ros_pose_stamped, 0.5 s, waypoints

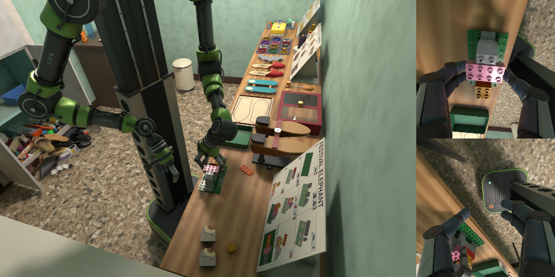R 191 -179 93, 0 0 -100, -100 0 0, 54, tips 0 -36 145, 12 35 146, -12 35 147. L 296 -36 85, 2 1 -100, -89 -45 -2, 57, tips 0 36 145, 12 -38 146, -12 -38 147. Base. Camera 803 -517 869, -54 52 -66, 74 67 -8
right_pose: {position: {x: 0.1907, y: -0.1789, z: 0.0929}, orientation: {x: 0.708, y: -0.706, z: -0.001, w: 0.000}}
right_gripper: {position: 0.0537}
right_thumb: {thumb_x: 0.0000, thumb_y: -0.0360, thumb_z: 0.1454}
right_index: {index_x: 0.0115, index_y: 0.0345, index_z: 0.1461}
right_middle: {middle_x: -0.0115, middle_y: 0.0351, middle_z: 0.1465}
left_pose: {position: {x: 0.2964, y: -0.0357, z: 0.0853}, orientation: {x: -0.852, y: 0.523, z: -0.003, w: 0.010}}
left_gripper: {position: 0.0570}
left_thumb: {thumb_x: 0.0000, thumb_y: 0.0360, thumb_z: 0.1445}
left_index: {index_x: 0.0115, index_y: -0.0381, index_z: 0.1464}
left_middle: {middle_x: -0.0115, middle_y: -0.0381, middle_z: 0.1466}
base: {forward: 0.0000, left: 0.0000, turn_left: 0.000}

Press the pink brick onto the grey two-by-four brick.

right_pose: {position: {x: 0.1901, y: -0.1785, z: 0.0930}, orientation: {x: 0.708, y: -0.706, z: -0.001, w: 0.000}}
right_gripper: {position: 0.0536}
right_thumb: {thumb_x: 0.0000, thumb_y: -0.0359, thumb_z: 0.1454}
right_index: {index_x: 0.0115, index_y: 0.0348, index_z: 0.1461}
right_middle: {middle_x: -0.0115, middle_y: 0.0356, middle_z: 0.1465}
left_pose: {position: {x: 0.2951, y: -0.0351, z: 0.0691}, orientation: {x: -0.852, y: 0.524, z: -0.004, w: 0.010}}
left_gripper: {position: 0.0418}
left_thumb: {thumb_x: 0.0000, thumb_y: 0.0038, thumb_z: 0.1344}
left_index: {index_x: 0.0115, index_y: -0.0111, index_z: 0.1402}
left_middle: {middle_x: -0.0115, middle_y: -0.0093, middle_z: 0.1397}
base: {forward: 0.0000, left: -0.0001, turn_left: 0.000}
